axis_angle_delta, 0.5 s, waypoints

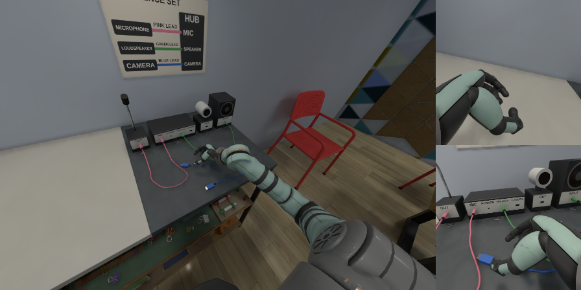R 536 -239 53, 37 65 -67, 87 -49 0, 26, tips 13 12 105, 13 65 105, 5 37 62. L 476 357 171, 41 -71 -58, -87 -49 -1, 13, tips 14 -21 90, 14 -58 92, 5 -37 62. Base. Head -34 32. Camera 171 -49 492, 59 -47 -66, -55 -83 11

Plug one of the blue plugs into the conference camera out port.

right position: 0.3 0.6 -1.2; rotation: -0.24 -0.61 -0.76 0.1; gripper: 1.2; thumb: 0.0 1.0 -0.1; index: 0.0 -1.2 -0.1; middle: 0.0 0.0 -0.1
left position: 0.0 0.0 0.0; rotation: -0.96 -0.24 -0.11 0.1; gripper: 1.4; index: 0.0 0.0 0.0; middle: 0.0 0.0 -0.1
base: 0.0 0.0 0.0
head: 0.1 0.0
